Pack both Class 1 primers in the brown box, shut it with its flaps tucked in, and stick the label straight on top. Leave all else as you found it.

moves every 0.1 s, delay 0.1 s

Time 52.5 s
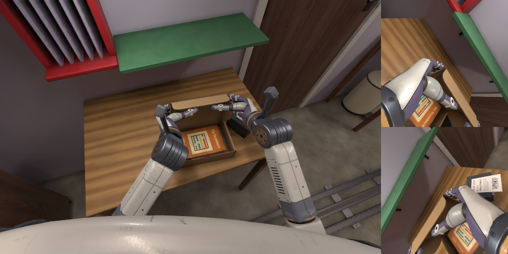C557 R528624358418531548557541571096t515488623i521607624m504610624r487611620l471603603e574632243 L491624350554531578582459460096t515512623i522393624m504390624r487390621l472400604e441635243 E503557

R494498499m500494502r501493502l501498501e498500506 Li499501500r501505502l501500500e499500509
Rm500493502l501500500e500500502 Li499502501m500506502r501506502
Ri500497501m500492502r501492503 Lm500507502r500507502l500498499
Rm500491502r500492503l500502499 Li499503501m500508502r500508502l499497498
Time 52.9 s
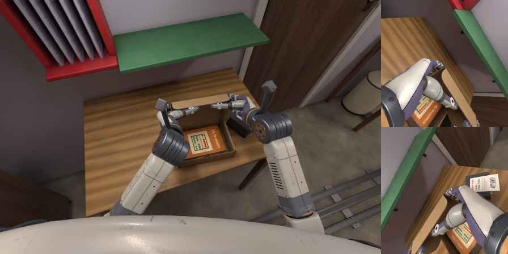C557 R527624358418533547558542570096t515488623i521608623m504611624r488610620l473602604e573632244 L491624350554533578582459461096t515512623i521392623m504389624r487389621l473399604e441635245 E503557

R496501493i500496501m500490502r500491503l499503499 L505501494499501498500i500504501m500509502l499496498e497500500
R498505483498498501500m500490502r500491502 L507504484498501498500m500509502r501509502l499498499e490500497
R500509474497498501500m500490501r500491502 L510508475497502498500i500503501m500509502e488500491
R501512470496498501500m500490501 L510512471497502498500i499504502m499509502r500509502l500499500e491500483
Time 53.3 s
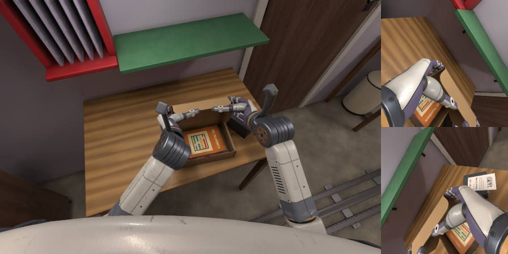C557 R529625352419535547558542570096t515488623i521605624m505608625r488607621l472603603e575632239 L492625345553535577582458462096t515512623i521394624m505391625r488392621l472396603e438634243 E503557

R501516469495498501500i499498501m499491502l500502499 L511516471496502497500i499502501m499509502l500499500e496500478
R501520470494498501500i499498501m499491502 L511520471495502497500m498509502e497499476
R501523471494499501500m498491502 L511523472494501496500m498509502e498499476
R500525474493499501500i500499500m498491502 L510524475494501496500m498510502
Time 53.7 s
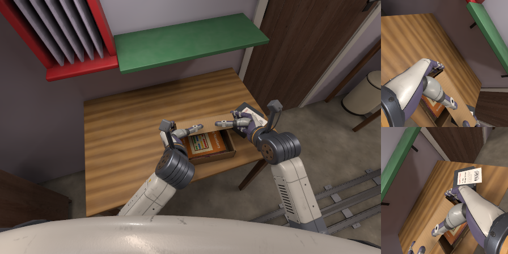C557 R531632341419538545559545567096t515488623i521604625m505607625r487604622l472604602e578632227 L495632333554538575582454465096t515512623i521396625m505392625r488395622l472396602e437634234 E503557

R499527478492498501500i500501500r500496501 L509526479493502496500i500500499
R499528481491498501500i500502499r500497501 L507527482492502496500i500499499r500504501
R499526485491498500500r500498500 L506525486491501496500i500498499m498511502r500503501
R499523489491498500500m498491503r500499500 L505522490492501497500r500502501e499499495
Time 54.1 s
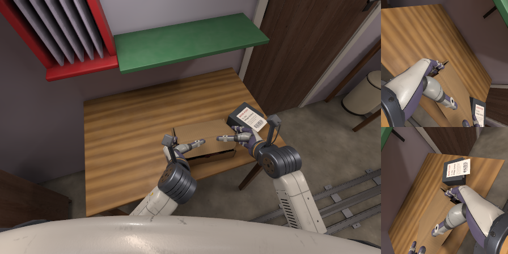C557 R533643333420544540559551562096t515488623i521605624m504607625r487604622l472604602e579630220 L497643325555544571580449470096t515512623i521395624m504393625r487396622l472396602e437633227 E503557

R498518493493499500500i500501500 L504517493494501497500i500499500r500501501
R497510496496499501500r501500500 Lr500501500
Rr501501500 Lm499511502r500501500
Rm499490501 Li500501501r500501500
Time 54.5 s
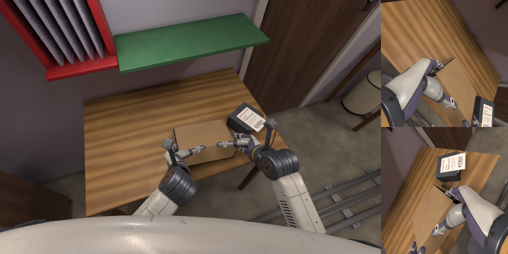C557 R533647332420547538560554559096t515488623i521606624m504607626r488605622l472604602e579630220 L497647324556547568580446472096t515512623i521394624m504393625r487396622l472396602e436633227 E503557

Rr500501500 Lr500499500
R499500498t500505501i500495501m500494500r500495500l500496502 L502500499t500495501i500504501m500506501l500503502
R508497498t500512501i500488501m500498500r499489500l500491505 L493496495t500488501i500511501m500502500r500499499l500508504
R520493498t500513501i500492501m500499500r499493500l500492504 L483493490t500490501i500510501m500501500r500499499
R527491498501498500500t500513500i500501500m500501500r500504500l500494503 L477491488499502500500t500487500i500513500
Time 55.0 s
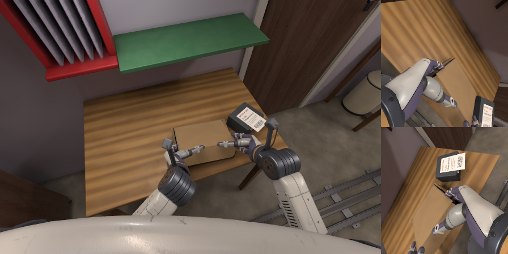C557 R535646331420547537559554559091t515496624i521598625m504605625r488599622l472599605e582629220 L495646322556547568579446472091t515504624i521402625m504395625r487395622l472401605e433632224 E503557

R528492499503496498500t500512500i500506500l500492503 L477491489499503502500t500487500i500512500r500499500e473494494
R526497501507490495500t500513500l500492503 L479492493500508507500t500487500i500512500l501508503
R522502502510485491500t500514500i500501500l500490502 L483493498500513513500t500493500r500501500l501512503
R518507501514481488500t500513500l500487500 L487491501500516518500t500492500i500504500m500506500l500505502
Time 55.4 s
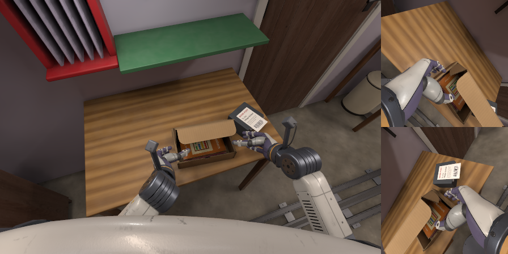C557 R546644331419548532555547569078t515511624i521603625m504606625r488605622l472589609e596623219 L486643318559551563580451466070t515490624i521416625m504394625r487393621l472407608e422630225 E503557

R514508501516479487500t500508500i500499500r500501500l500492500 L491490501500518522500i500504500m500505500r500505500l500506501
R511510501516478486500t500507499i500493501m500495500r499500500l500514496e542471510 L496489501501517524500t500496500i500505500m500512500r500512500l500506500e486499528
R509510502516478485500t500503500i500495500r500496500l500508500 L500486501502516526500m500512500r500512500l500506500e494501531
R507511502516478485500t500503500i500488500m500488500r500489500l500491500 L505484500503513526500m500512500r500512500l500504500e506504530
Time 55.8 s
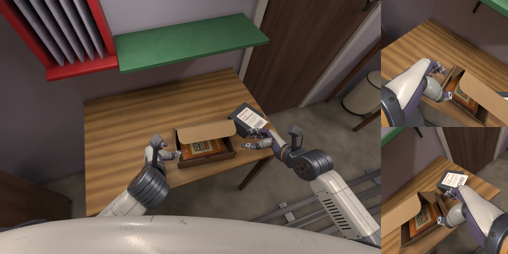C557 R552648331421558520538521590064t515522624i521598626m504604625r487606622l472588608e613612223 L483639318553568550581476446057t515484624i521421625m504403625r487402622l473417609e416630236 E503557

R506511502516478484500t500501500i500490499m500488500r500489500l500484501 L510481499503511527500m500512500r500512500l500502500e517506530
R506511502516479484500t500501500i500489500m500488500r500489500l500488500 L517477499504508526500m500512500r500512500l500502500e532508527
R504511502516479484500i500489500m500488500r500489500l500496500 L524475501504506525500t500499500i500502500m501500500r500511500e546509521
R503511503517479483500t500499500i500488500m500488500r500489500l500497500 L530476506501507522500t501487498i500507499m500500499e552507525
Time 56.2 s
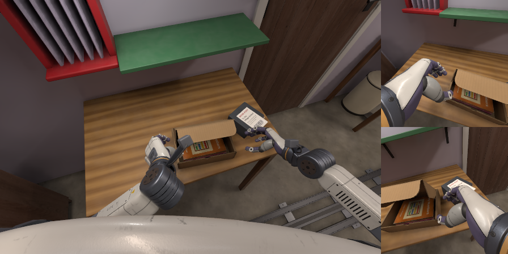C557 R554653331431571512509493599049t515524624i521586625m504590625r488592622l472575609e625600233 L487631318531582547575509434048t515484624i521423625m504418625r487417621l473420609e428633246 E503557

R502510504517480483500t500495500i500488500m500488500r500489500 L532478511496509520500t500499500i500501500m500501500
R499509505518481482500i500489500m500488500r500489500 L531483517492513517500t500491499i500504500m500507500
R497508506518482482500i500495500m500489500r500488500l500499500 L529489521488516515500t499507501i500496501
R492506506519482482500t500498500i500496500m500495500r500493500e499497517 L525494523486518513500i500497500m500504500
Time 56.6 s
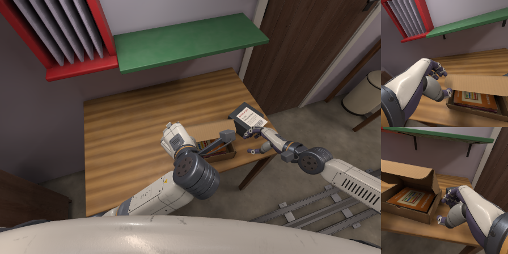C557 R555657333447584514478471593038t515520624i521571626m504575625r488578622l472572609e630591245 L499623323514591538560523423039t515477624i521427625m504420625r487422622l473420609e445632261 E503557

R488504507520482483500t500504500i500497500r500494500e492512506 L522497523485519513500
R484503506519482485500t501518497i500490498m500497499 L519499522486519512500e514486537
R484502507518484487500t500504500i500500499m500498500 L516500520487517510500e505483540
R486501506515487490500t500504499i500499499m500497499 L512500516490514508500e502484534
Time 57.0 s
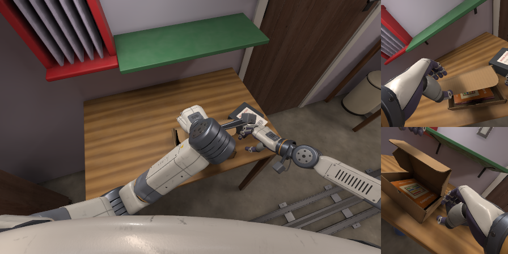C557 R551659337462589526449456574024t516528623i521564625m504570625r488571622l473572609e625598245 L507623331504599516534514407046t515483624i521423625m504423625r487422622l473420609e452626276 E503557

R490501504510491493500t499494501i500505501m500500501 L508501511493509505500e500488524
R495500501505495496500i500503501 L504500505496505502500e499493513
R499499500502498498500m500501500
Rt500499501 L500500500
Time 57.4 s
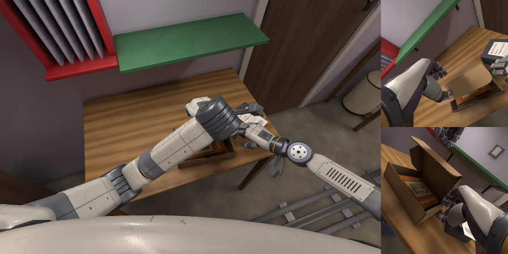C557 R548659338466588533437453562029t515525624i521568625m504569626r488570622l473572609e623601245 L510623335498600507522507403046t515483624i521423625m504423625r487422622l473420609e452623283 E503557

L500500500500500500500
R499500500
Ri501501500
R500501500500500501500 L500502500
R500507499499500504500 L500511501
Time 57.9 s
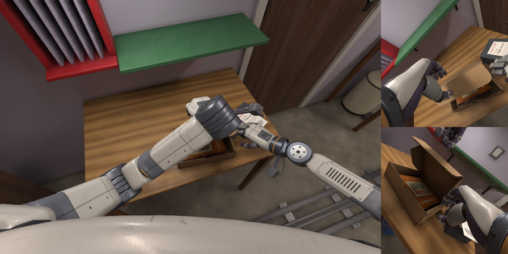C557 R548659338466588533437453561030t515524625i521569625m504570625r488570622l473572609e622602245 L510623335498600507522507403046t515483624i521423625m504423625r487422622l473420609e452623283 E503557

R501514497498501507500 L499521503
R501518497499501507500 L499526504500501500500
R501517499 L499526504
R500511500500500501500i499500500 L499523502501500500500
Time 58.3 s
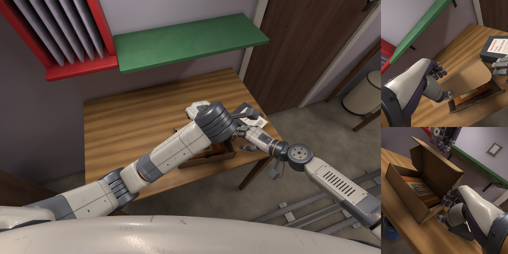C557 R548665338459585532442448563030t515524625i522570625m504570625r488570622l473572609e615611239 L510631336498600507521507402046t515483624i521423625m504423625r487422622l473420609e449625279 E503557

L500522500
L501521496505500501500
Ri500499500 L501519493508500502500
L502517491510500502500t501500500e488505490
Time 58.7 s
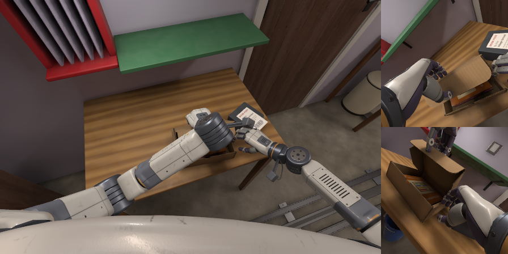C557 R548667338459585532442448563031t515524625i521570625m504570625r488570622l473572609e614612239 L510640335498599511521511403047t515484624i521423625m504423625r487422622l473420609e446627275 E503557

L502517492511500502500
Ri500498500 L501517492512500502500t501499500
L501516493511500502500
L501516494511500503500t501498500
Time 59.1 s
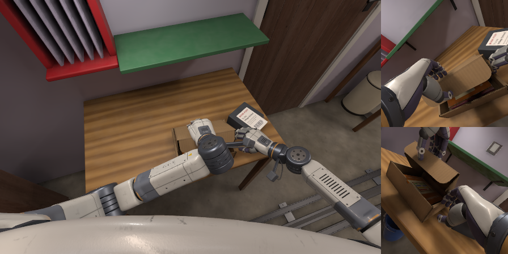C557 R548666338459585532442448563031t515524625i521570626m504570625r488570622l473572609e614612239 L511646332495596526520527406047t515485624i521423625m504423625r487422622l473420609e442629271 E503557

L502516495511500503500
L502516495511500502500
Ri500498500 L501515495511500502500t500497500
L500514496510500502500
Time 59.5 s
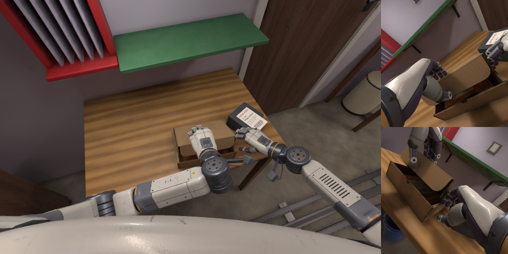C557 R548666338459585532442448563030t515524625i521570626m504570625r488570622l473572609e614612239 L511652330492591540519541411047t515485624i521423625m504423625r487422622l473420609e440630267 E503557

L500513497509500502500
Ri500498499 L501512497508500502500
L501511496507500502500
Ri500497499 L501508495501499500500e501500499
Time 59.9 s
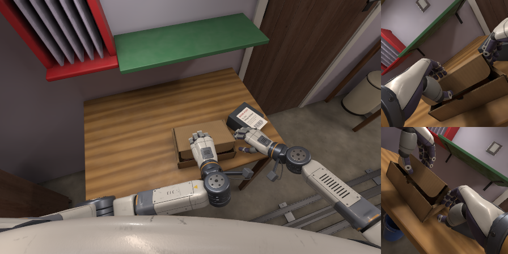C557 R548666338459585532442448563030t515524625i521570626m504570625r488570622l473572609e614612239 L512656329489585552517553417047t515484624i521422625m504422625r487422622l473420609e440631265 E503557

L501505495494499499500
L501503495490500498500
L501504494488500497500m500503500
L501506493488500497500t500501500m500504500
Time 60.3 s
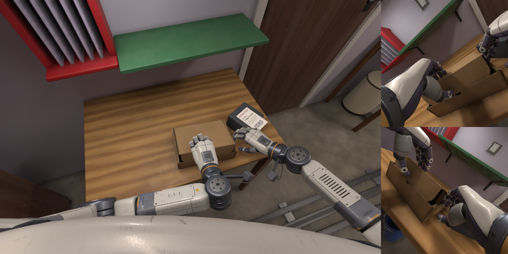C557 R548666338459585532442448563030t515524625i521569625m504570625r488570622l473572609e614612239 L512658326490589545519546413047t515482624i521421625m504420626r487422622l473420609e440631264 E503557

L502508494489500498500i500503500
L502510495490500498500m500506499
L501510496492500498500m500506499
Ri499497500 L501510498493500499500m500506499
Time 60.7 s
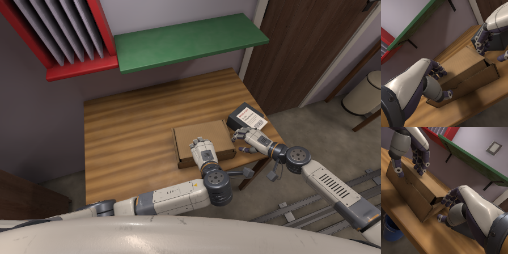C557 R548666338459585532442448563030t515524625i521569625m504570625r488570622l473572609e614612239 L513662324493595531520532407047t515483624i521423625m504420626r487422622l473420609e441632263 E503557

L500510499494500499500i500499500m500506499
hold
L500503500
hold
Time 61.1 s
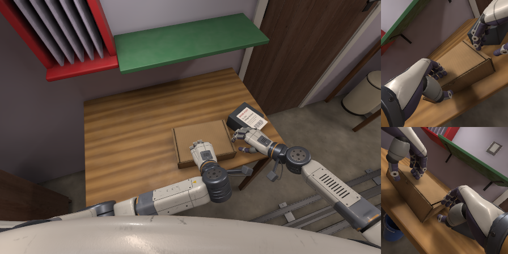C557 R548666338459585532442448563030t515524625i521569626m504570625r488570622l473572609e614612239 L513665323495597526520526406046t515483624i521423625m504423625r487422622l473420609e441632262 E503557

hold
R502492501t500496499i500502499m500504500r500504500l500504500 L500491500t500495500i500505500m500506500r500505500l500505500
R504484501t500496500i500503499 L499481501m500505500e499499506
R507482502501500501500i501505500 L496476503499504500500i500505500m500504500r500505500l500505500e493497510
R510488502502500502500 L492478506498509501500t500496500i500505500m500504500r500505500l500505500
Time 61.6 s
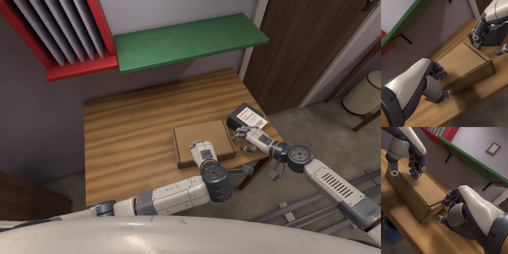C557 R549662338459585532442448563036t515521624i521571625m504573625r488574622l473575609e617608239 L513660323495597525520526405037t515480624i521427625m504428625r487426622l473425609e440631264 E503557

R518493503505500504500 L485481510496515502500t500496500i500505500m500504500r500505500l500505500
R527496505507500506500e486514484 L479482514495521502500t500496500i500505500m500504500r500505500l500505500
R535500507509500508500e479519487 L476485516494524502500t500495500i500505500m500504500r500505500l500505500
R541502510512501510500e475521494 L474486517494525502500t500495500i500505500m500504500r500505500l499505500
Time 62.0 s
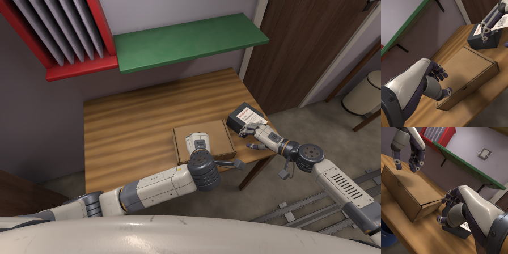C557 R557659340453580538445440558038t515520625i521573625m504573625r488574622l473576609e612613234 L506652327498598520496520402028t515475625i521433625m504433625r487432622l473430609e425627271 E503557

R544507510514501511500 L474487517493526502500t500495500i500505500m500504500r500505500l500505500
R543509509514502510500 L474489517493527502500t500495500i500505500m500504500r500505500l500505500
R540508508514502509500 L473491518493527502500t500495500i500505500m500504500r500505500l500505500
R535507508513502509500 L472494518493526501500t500495500i500505500m500504500r500505500l500505500e456462520
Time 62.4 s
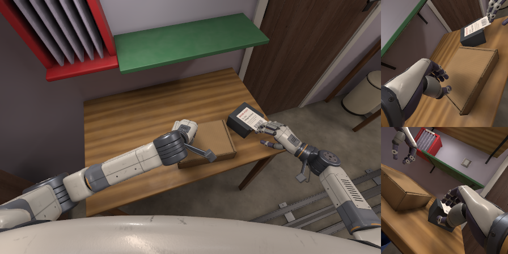C557 R575661344444563553457423546038t515520625i521573625m504574625r488574622l473576609e602621237 L496647334500599511460510409016t515469625i521439625m504438625r487438622l473436609e406615279 E503557

R526505507510502507500 L473496517493524501500t500495500i500505500m500505500r500505500l500505500
R517504507507501505500 L476497516494522501500t500495500i500505500m500505500r500505500l500505500
R506502509e490503518 L481497512495518501500t499495500i500505500m500505500r500505500l500505500
R496501510 L487497508496513501500t499495500i500506500m500505500r500505500l500505500
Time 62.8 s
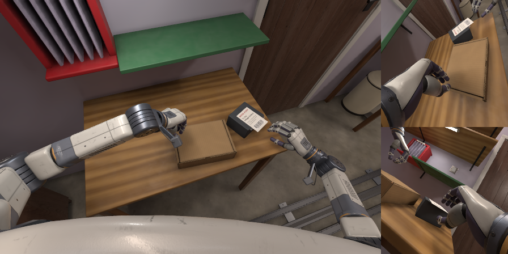C557 R584662347439550562465413536038t515520625i521573625m504573625r488574622l473576609e598623246 L485645340500600503432502427005t516464625i521445626m504443625r487444622l473443609e393602285 E503557

R494500507500500500500 L493499504t500495500m500505500r500504500l500504500
L498499501499502500500t500497499i500503499m500501500
Lt501488496i499507497m500503499
Lt502480492i499511496m501505498
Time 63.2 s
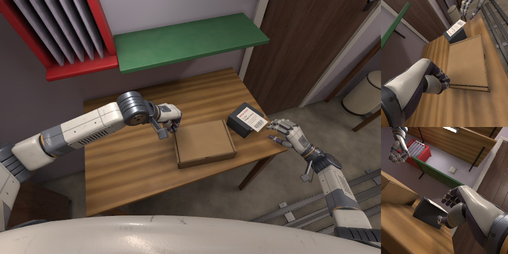C557 R583662350439549562465413535038t515520625i521573625m504574625r488574622l473576609e596623248 L483644341500600500426500433000t515460625i521449626m504448625r487449622l473447609e392599286 E503557

L500501500t502488496i499507498m500503499
Lt501497499i500504499m500501500
Lt501499500i500503499
L500501500t501498499
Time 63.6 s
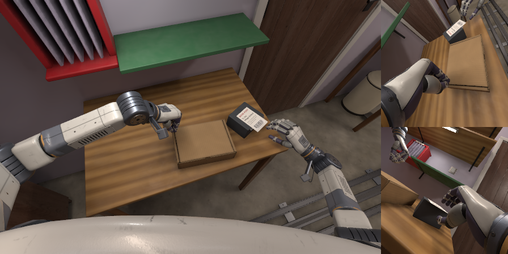C557 R583662350439550562465413536038t515520625i521573625m504574625r488574622l473576609e596623247 L483645341500600500426500433000t514458624i521449626m504449625r487449622l473447609e392600286 E503557

Li500502499
L500501500t501497499
Lt501496499
hold
Lt501496499
hold
Li500499500
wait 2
Lt501497498
hold
Lt501496498i501499500
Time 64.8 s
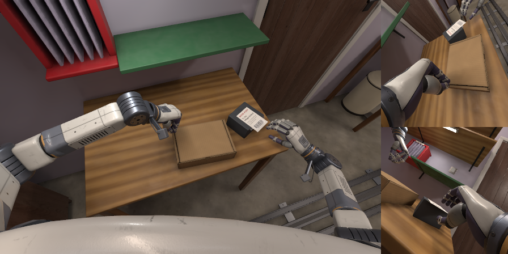C557 R583662350439550562465413536038t515520625i521573625m504574625r488574622l473576609e596623248 L483645341500600500426500433000t514460624i521451625m504450625r487449622l473447609e392600286 E503557

R498500501t500507500i500495500m500496500r500494500l500495500
R492500508
R485501516m500496500r500494500l500495500 Li500499500
R481501521t500505500i500495500m500496500r500494500l500495500
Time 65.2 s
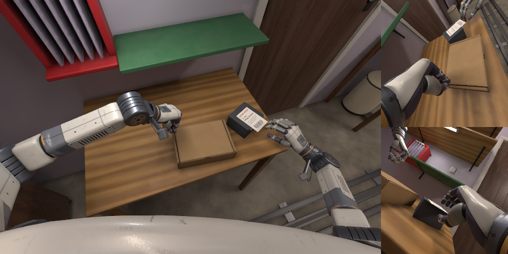C557 R580662353439549562465413535028t515526625i521568625m504570625r488568622l473571609e595624250 L483645341500600500426500433000t514460624i522451625m504450625r487449622l473447609e392600286 E503557

R482501519t500505500i500495500m500496500r500494500l500495500
R490500511t500505500i500495500m500496500r500494499l500495500
Rt500505500i500495500m500496500r500494499l500495500
R500500500t500505500i500495500m500496500r500494500l500495500
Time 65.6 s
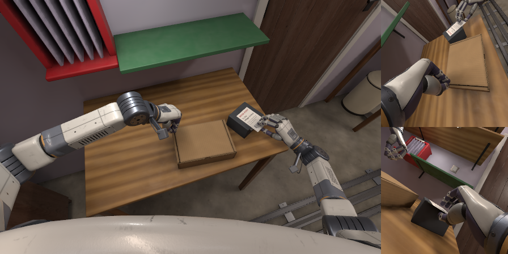C557 R575663358439550562465413536017t515532625i521563625m504565625r488561621l473565609e592624254 L483645341500600500426500433000t514460624i522451625m504450625r487449622l473447609e392600286 E503557

Rt500505500i500495500m500496500l500495500
Rt500505500i500495500m500496500r500495500l500495500
Rt500505500i500495500m500496500r500495500l500495500
Rt500505500i500495500m500496500r500495500l500495500 Lt500496499i500498500
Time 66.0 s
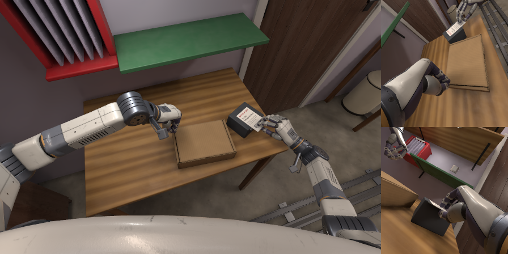C557 R575663358439550562465413536006t515538625i521557626m504560625r488555622l473559609e592624254 L483645341500600500426500433000t514460624i522451625m504450625r487449622l473447609e392600286 E503557

Rt500505500i500494500m500495500r500496500l500495500
Ri500497500l500496500
Rt500503499i499499499m500495500r500499499l500497500
Rt500502499m500495500 Li501498500
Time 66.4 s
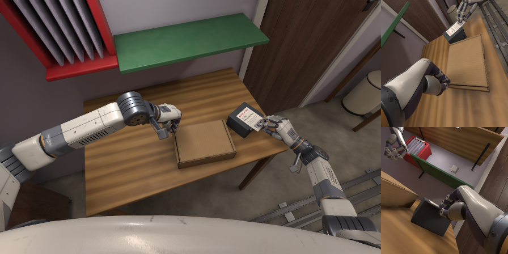C557 R575663358439549562465413535000t515540625i521555626m504555625r487553622l473554609e592624254 L483645341500600500426500433000t513460624i521451625m504450625r487449622l473447609e392600286 E503557

Rm500498500
Rt501508497i500494498m500500499l500497500
Rt501514495i500492498m500499498r500499500
Rt502517494i500490497m500497498r500498499 Li500498500
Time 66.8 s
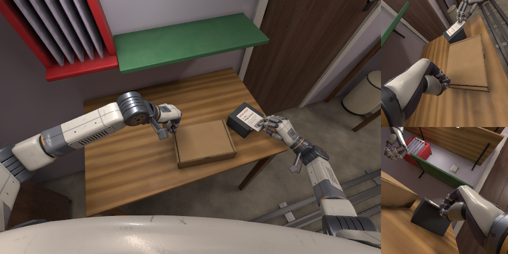C557 R575662358439549562465413535000t515541624i521554626m504555625r487553622l473551609e592624254 L483645341500600500426500433000t513460624i522451625m504450625r487449622l473447609e392600286 E503557

hold
Rt501515495r501497499
hold
Rt501514495m501496498
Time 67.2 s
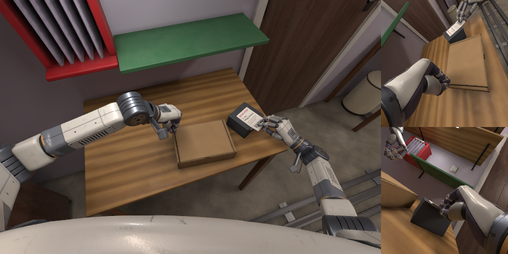C557 R575662358439549562466413535000t515542624i522554626m504555625r488553622l473550609e592624254 L483645341500600500426500433000t513460624i522451625m504450625r487449622l473447609e392600286 E503557

R499497501
R498489502
R497482503
R496477504
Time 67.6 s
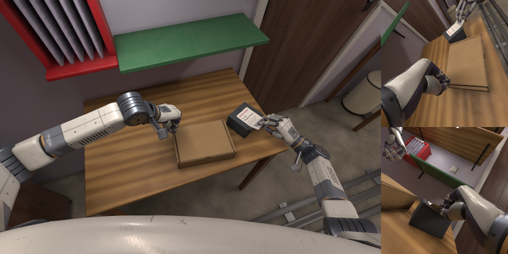C557 R574659358439550562465413536000t515543624i522553626m505554624r488552621l473550609e593624252 L483645341500600500426500433000t513460624i522451625m504450625r487449622l473447609e392600286 E503557

R496474505e508497491
R495470505e510496491
R495470505
R494471504
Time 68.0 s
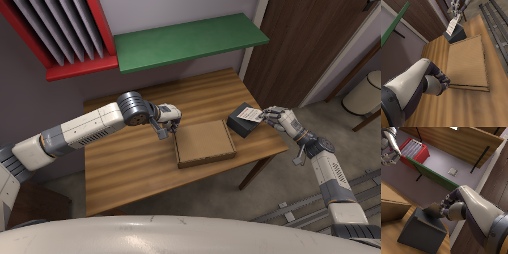C557 R572647360439550562465413536000t515543624i522553626m505554625r488550621l473550609e596623249 L483645341500600500426500433000t513460624i522451625m504450625r487449622l473447609e392600286 E503557

R490474503501502499500
R481479501502505498500
R468483497502507496500
R456483494502508494500e491507476
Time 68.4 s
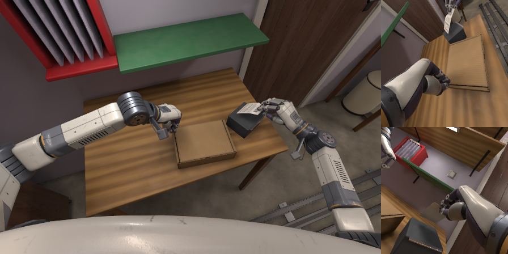C557 R565638361445551566464414536000t515543624i522553626m505554625r488550621l473550609e595625243 L483645341500600500426500433000t513460624i522451625m504450625r487449622l473447609e392600286 E503557

R451484490502509493500e493505475
R449487485502509493500e495503477
R449491481501508493500
R449495477501508493500
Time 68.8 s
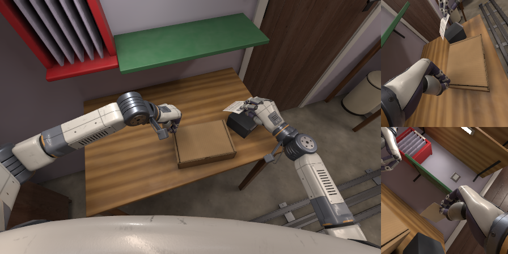C557 R545633356459554573460417539000t515543624i522553626m505554625r488550621l473550609e594626233 L483645341500600500426500433000t513460624i522451625m504450625r487449622l473447609e392600286 E503557

R450501474501508495500
R452507473502509497500
R454512475503509498500e454516472
R458515479504509499500e420519461
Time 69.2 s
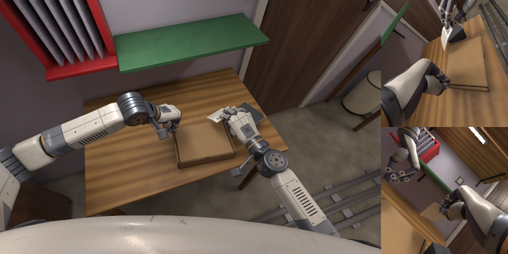C557 R525635345471554579461418542000t515543624i522553626m505554625r488550621l473550609e585629224 L483645341500600500426500433000t513460624i522451625m504450625r487449622l473447609e392600286 E503557

R462516483504509500500e398513457
R469514486504509500500e399501464
R478510490503507500500e426493477
R489506495
